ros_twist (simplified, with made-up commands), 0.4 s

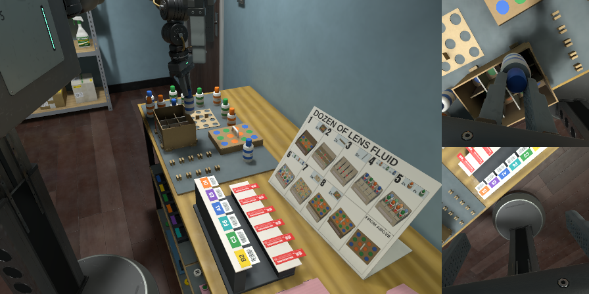R 521 -83 562, 0 0 -100, 0 -100 0, 110. L 379 429 230, 15 -4 -99, -26 -97 -1, 21. Base. Camera 599 -632 730, -7 81 -58, 100 9 1

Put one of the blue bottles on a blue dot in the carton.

right_twist: {linear: {x: 0.000, y: 0.000, z: 0.000}, angular: {x: 0.00, y: 0.00, z: 0.00}}
right_gripper: {position: 0.110}
left_twist: {linear: {x: -0.007, y: -0.029, z: -0.035}, angular: {x: 0.02, y: -0.01, z: -0.08}}
left_gripper: {position: 0.000}
cmd_vel: {linear: {x: 0.000, y: 0.000}, angular: {z: 0.000}}
